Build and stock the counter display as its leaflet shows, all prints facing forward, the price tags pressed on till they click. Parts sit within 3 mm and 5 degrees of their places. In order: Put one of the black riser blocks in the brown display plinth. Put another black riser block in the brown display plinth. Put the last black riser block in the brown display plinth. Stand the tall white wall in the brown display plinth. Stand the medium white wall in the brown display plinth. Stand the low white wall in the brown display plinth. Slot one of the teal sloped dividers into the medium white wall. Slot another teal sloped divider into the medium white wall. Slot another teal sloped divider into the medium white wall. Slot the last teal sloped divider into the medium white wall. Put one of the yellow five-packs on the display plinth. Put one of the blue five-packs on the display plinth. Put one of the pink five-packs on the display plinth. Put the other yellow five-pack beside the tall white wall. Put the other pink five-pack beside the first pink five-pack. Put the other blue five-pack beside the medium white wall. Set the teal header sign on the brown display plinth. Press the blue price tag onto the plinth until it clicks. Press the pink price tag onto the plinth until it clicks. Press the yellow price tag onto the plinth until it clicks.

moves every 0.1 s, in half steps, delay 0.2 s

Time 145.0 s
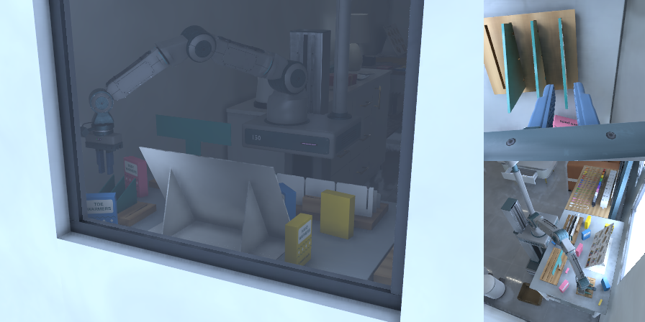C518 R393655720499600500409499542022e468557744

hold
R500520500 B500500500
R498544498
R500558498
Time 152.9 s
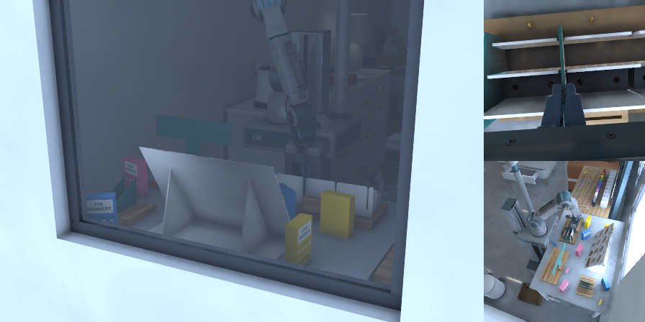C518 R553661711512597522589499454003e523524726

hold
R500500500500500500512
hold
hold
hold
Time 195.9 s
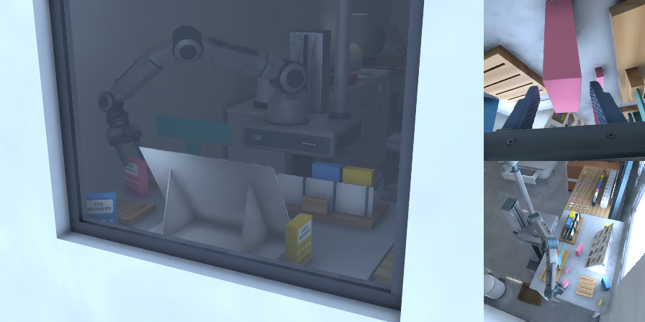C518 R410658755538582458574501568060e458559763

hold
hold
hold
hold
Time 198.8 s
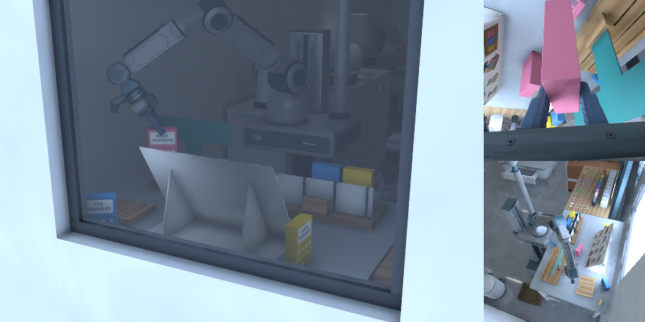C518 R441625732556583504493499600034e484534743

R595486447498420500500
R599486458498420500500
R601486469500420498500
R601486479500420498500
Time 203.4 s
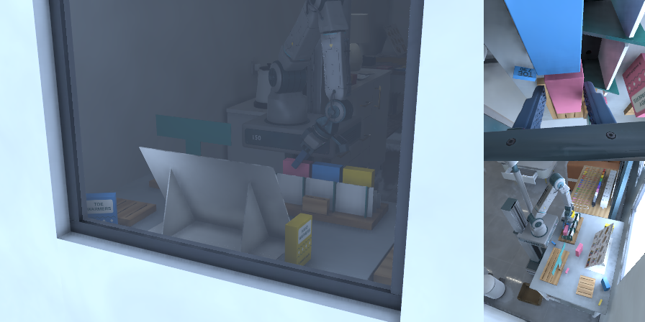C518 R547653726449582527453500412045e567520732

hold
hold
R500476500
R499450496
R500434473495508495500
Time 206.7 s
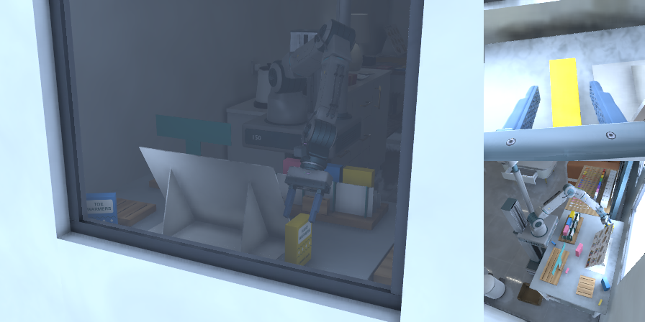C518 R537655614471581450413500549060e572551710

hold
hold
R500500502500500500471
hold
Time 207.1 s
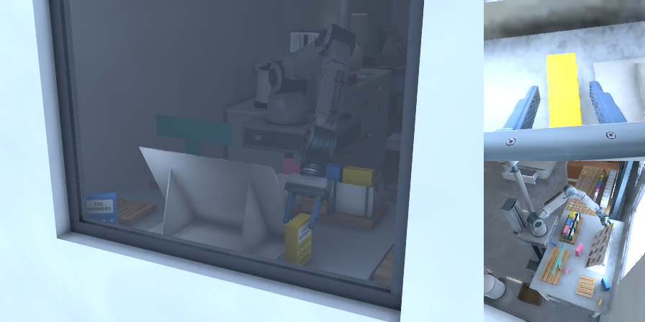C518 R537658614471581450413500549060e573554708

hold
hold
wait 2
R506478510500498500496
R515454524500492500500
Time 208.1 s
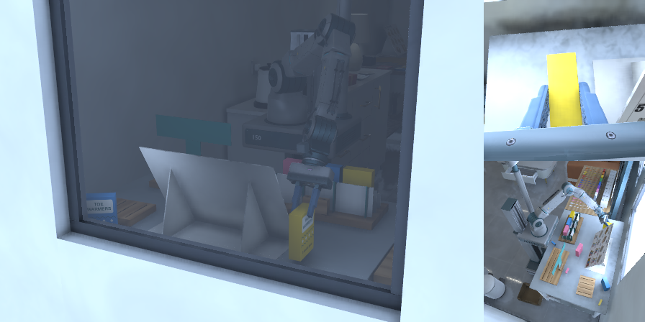C518 R541650619475581448409499542033e572544714

R575444606500426500500
R576446604502424498500
R568452594500430498500
R557458584500438498500
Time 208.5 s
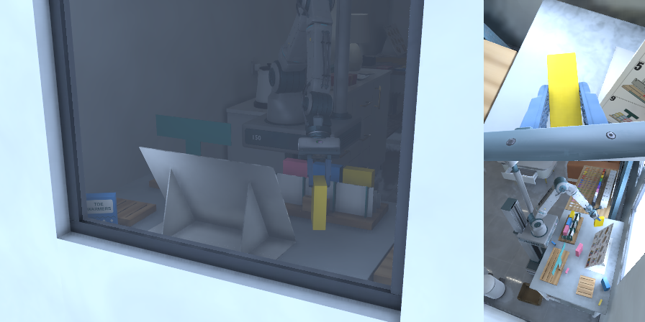C518 R555638641500581442400499498033e556521728

R554462579500442500500
R552462579500442500500
R554462583500444498500
R555458588498444498500
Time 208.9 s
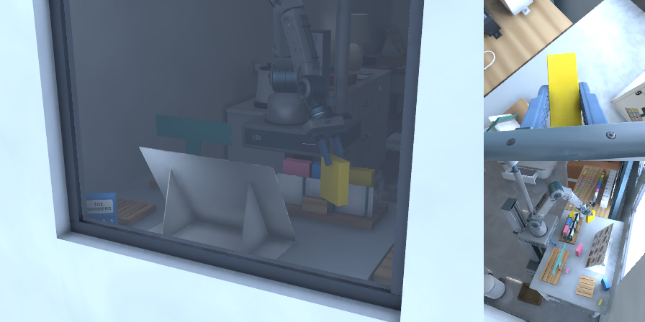C518 R568630660526582449412498453033e533512739

R562454601498442498500
R560460601500448500500
R549474586500464500500
R536490559500480498500
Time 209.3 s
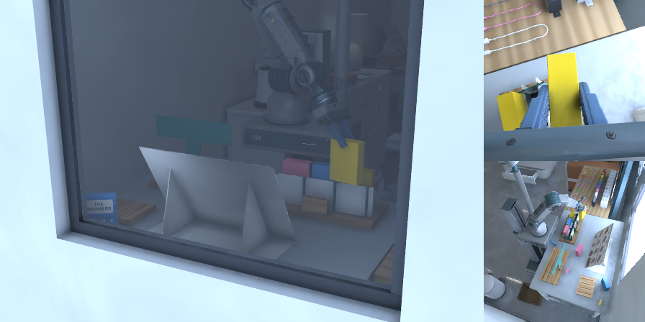C518 R580622679544582463438498421033e510513747

R518496529
hold
hold
hold
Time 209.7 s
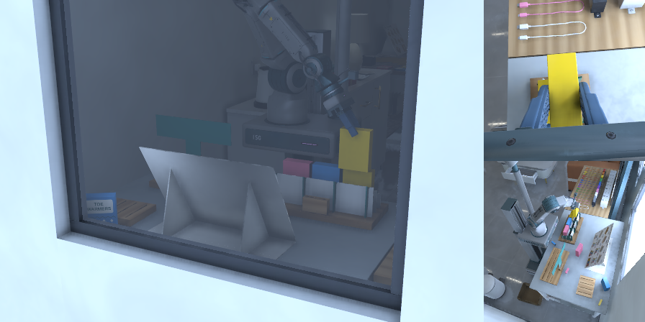C518 R588618692550582472453498412033e506513750

R502518500
R500536500
R500544500
R500544500
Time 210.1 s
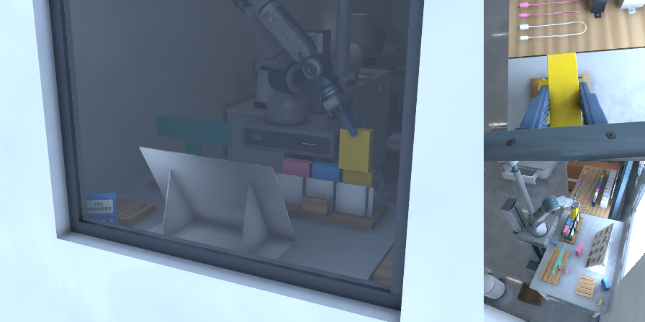C518 R588620692550582472453498412033e506514749

R500540502
R500538500
R498538500
R498542500
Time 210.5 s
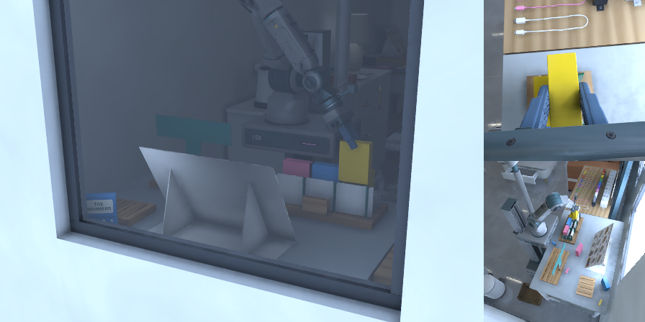C518 R588629692550582472453498412033e513514743

R498544502
R498546502
R500540500
R500530500
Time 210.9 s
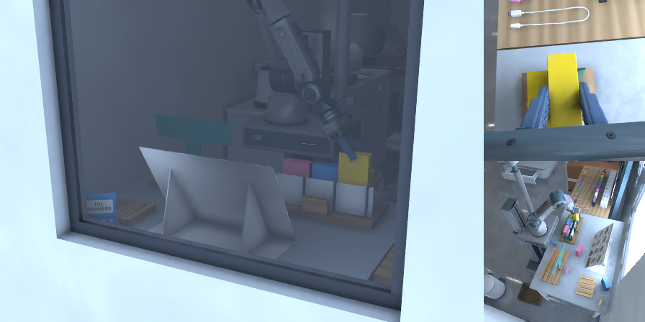C518 R588638692550582472453498412033e520516736

R500514500
R498504502
hold
hold
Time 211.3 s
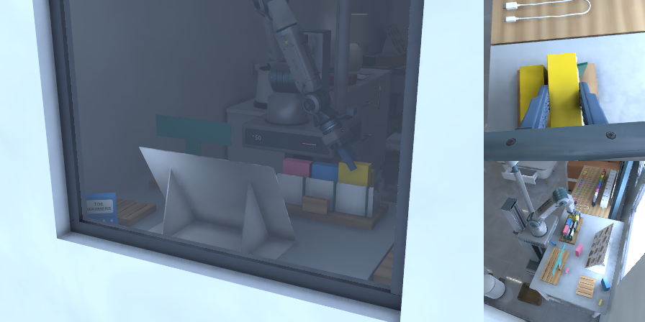C518 R588645692550582472453498412033e525519731

R500502500500500502511
hold
R500500500
hold
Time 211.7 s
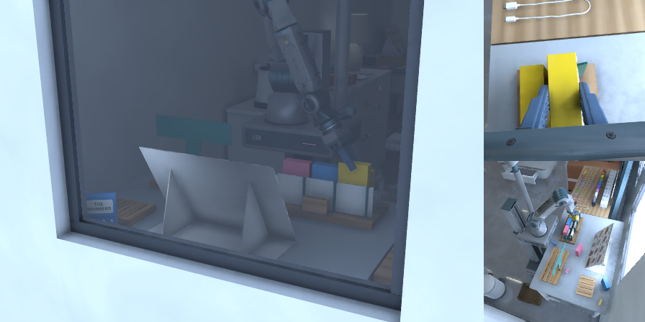C518 R588645692550582472453498412044e526519731

hold
hold
hold
hold
R500476500
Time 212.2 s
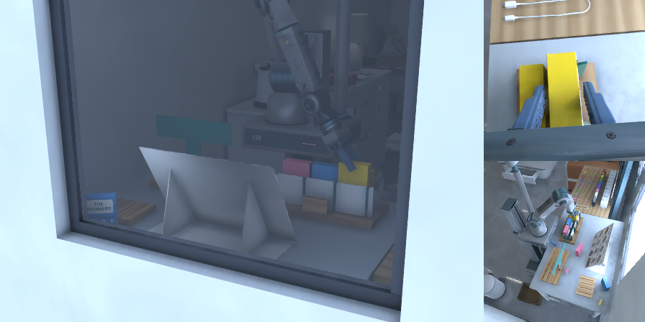C518 R588645692550582472453498412044e526519732

R496452501
R474438505503500503500
R448438505507502508500
R409460505510504519500
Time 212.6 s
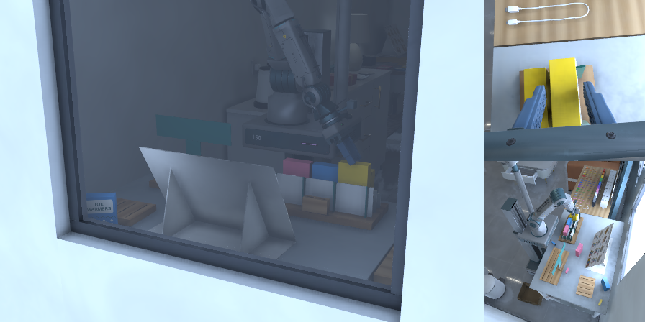C518 R587639692549582472453498412044e523516736

R381488511515506526515
R370510515518506530500
R366522516521508533500
R365528518525508536500
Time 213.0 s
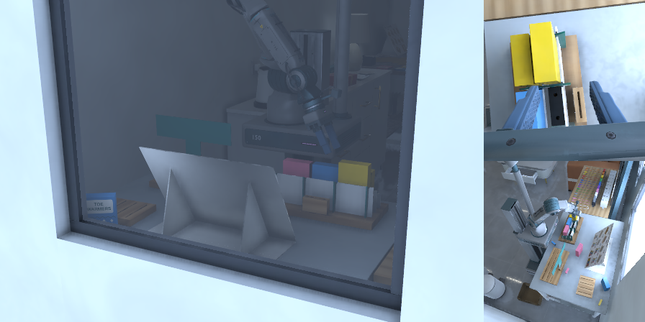C518 R566632694535591477450498413059e503516748

R365530518526510538500e498500502
R365530518526510538500e502504492
R365528518526510538500e502508482
R365528518526508538500e497514475
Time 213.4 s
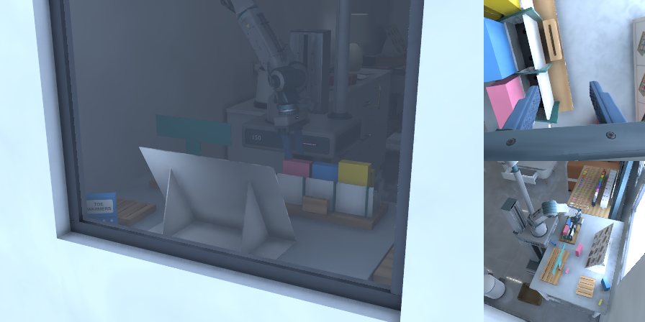C518 R538637698509599493444499417059e499516753

R367530518525508536500e492522472
R369532517524508532500
R376534516521506527500
R399536513514504519500
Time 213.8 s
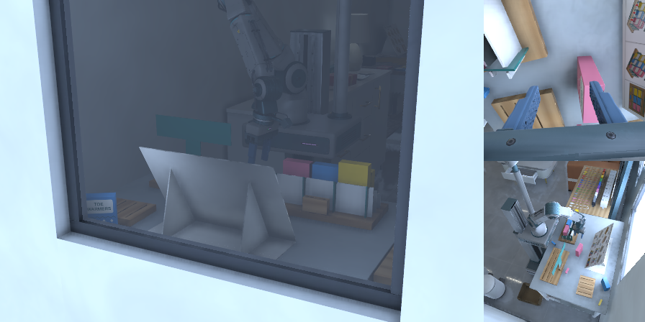C518 R510643702484598511439499421059e498519749

R428534509510502512500
R462522504
hold
R500500502500500502500
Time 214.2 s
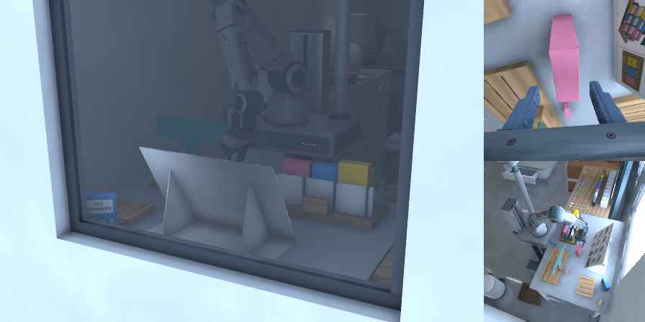C518 R491650704474594521437500422059e493525744

hold
R500500500
R500504500
R500524500
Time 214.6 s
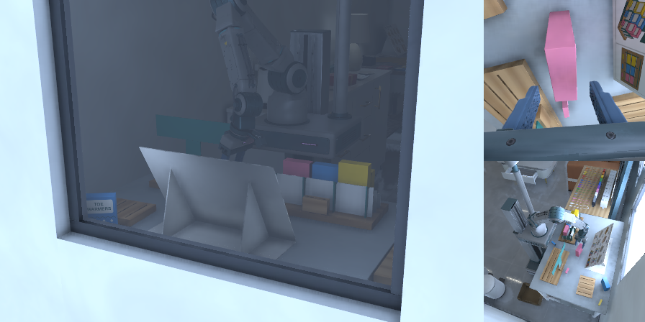C518 R490650704473594521437499422059e493526743

R500542500
R500542500e484530478
R502532500
R500516502
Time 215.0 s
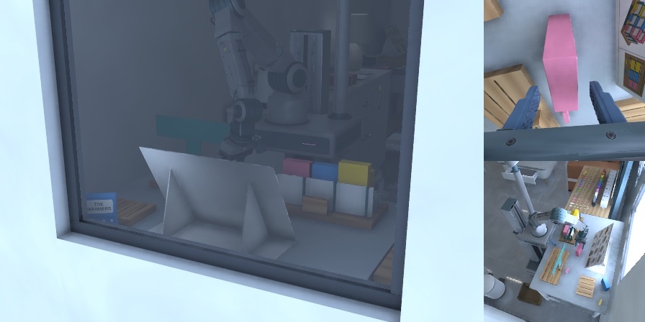C518 R490656704473594521437499422059e492529740

hold
hold
R500500502500500500471
hold
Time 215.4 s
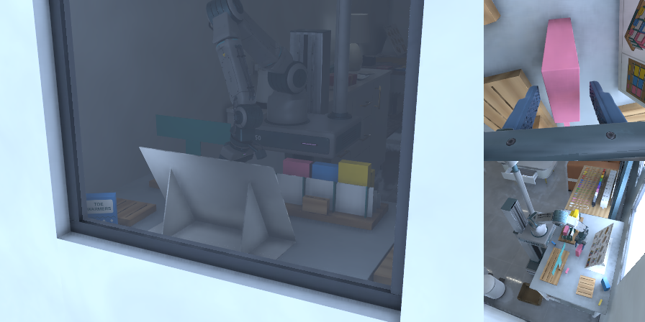C518 R490659704473594521437499422059e490532738

R500500500
hold
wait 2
R500478500500500500505
R502450500
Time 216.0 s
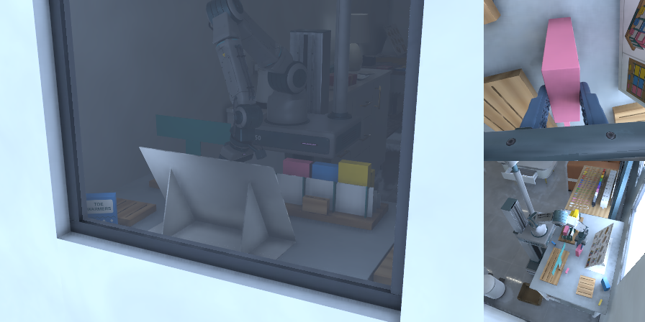C518 R490659704473594521437499422034e490532738

R510418502500496500500
R523398505500492500500
R543394509500492500500
R563400514500490500500e556434555
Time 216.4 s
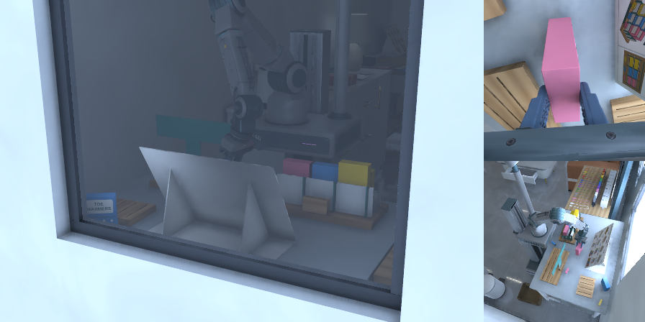C518 R491650704473594521438499422034e493525744

R580414519500490500500e561444550
R593430524500488500500
R606448529500488500500
R613460529500490500500
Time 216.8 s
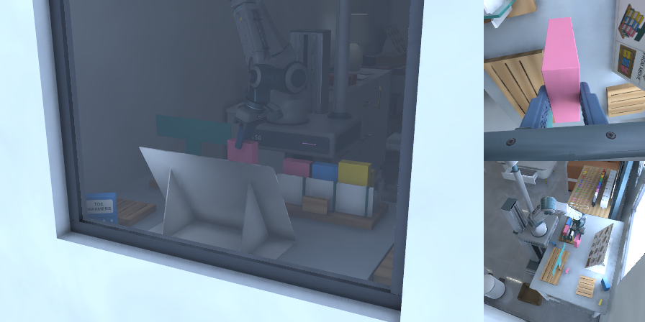C518 R503629707471594518444499417034e505511755

R614468529502490500500
R611474528502492500500
R593488526500494500500
R568502519
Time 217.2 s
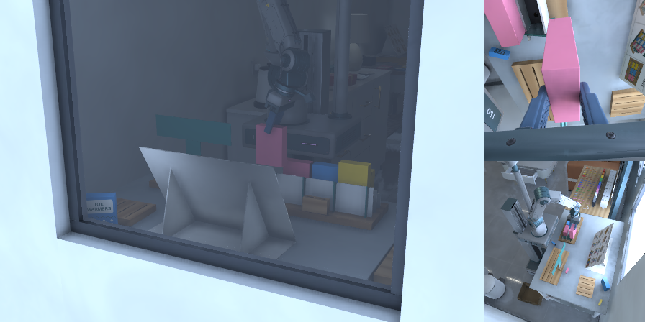C518 R527620713470594516451499413034e520503761

R537506510500498498500
hold
hold
hold
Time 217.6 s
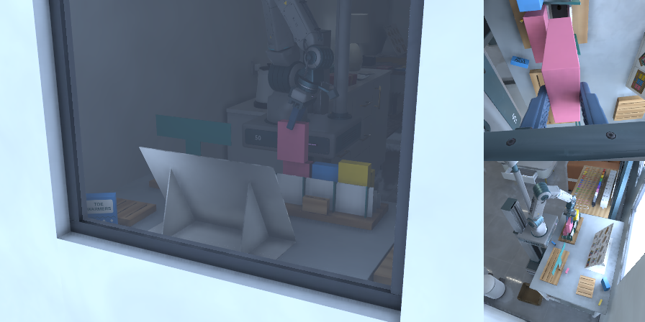C518 R542619717469594515453499411034e526502761

R500516500
R502534500e478520458
R502544500502500500500e477526448
R500544500e484526451
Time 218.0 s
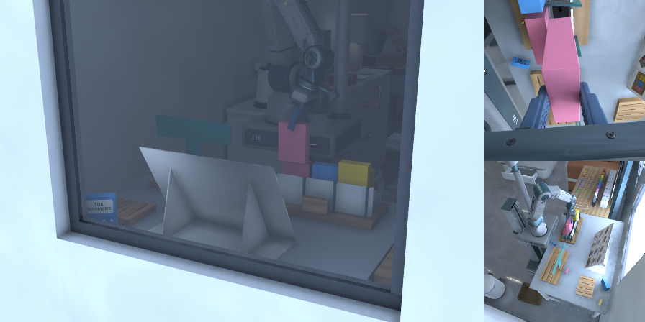C518 R542620717470594515453499412034e525503760

R500540500e490524461
R500536500
R500538500
R500540500
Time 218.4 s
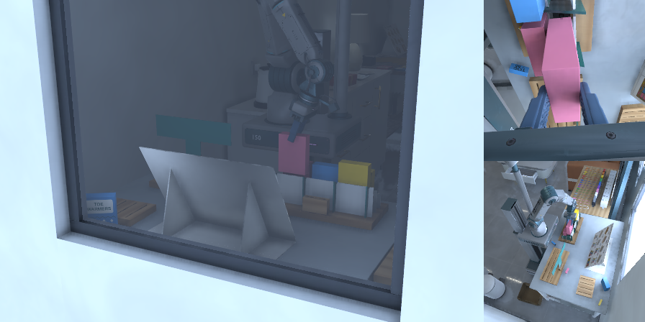C518 R542630717469594516453500412034e521508749

R500544500
R500546500
R500538500
R502528502
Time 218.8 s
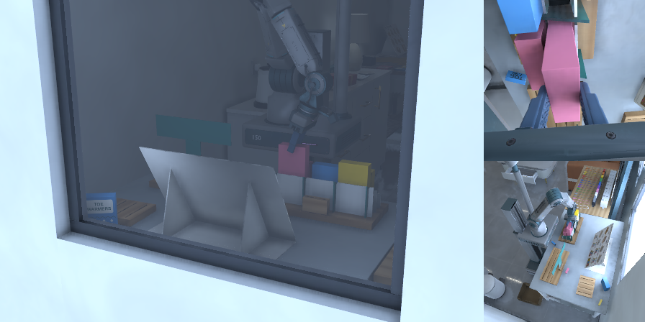C518 R542639717469594516453500411034e520513741

R502514502
hold
hold
R498500500500500500511
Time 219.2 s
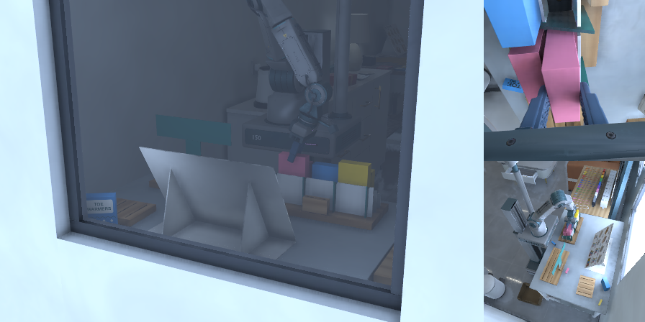C518 R542645717469594516453500411034e520517735

hold
hold
hold
hold
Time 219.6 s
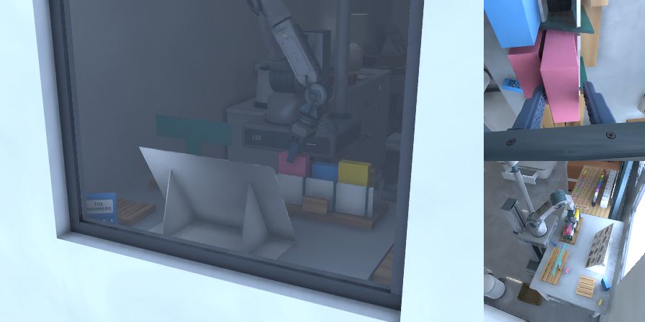C518 R542646717469594516453500411045e520517735

hold
R500474500
R500446500
R494418499e500452574
R481402494500498500500e504446593
R455396482500494500500e510448605
